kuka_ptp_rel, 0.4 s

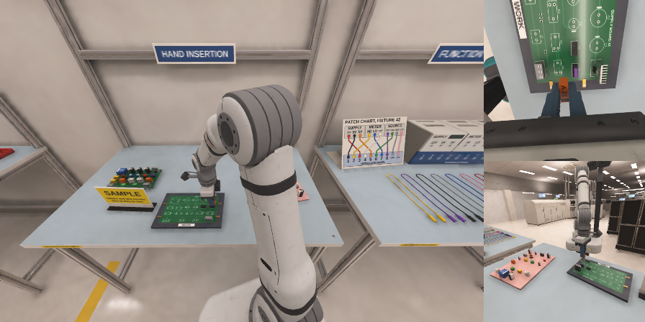R joints -16 16 121 0 43 122, 473 115 89, 1 0 -100, 96 -27 1, 12. Torso joints 474. Base. Head -17 38. Camera 6 124 658, 75 -24 -61, -30 -95 0

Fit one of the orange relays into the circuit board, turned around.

PTP_REL {A1 -1.83, A2 2.95, A3 1.72, A4 -0.11, A5 -4.72, A6 2.41}
GRIP(0.0)
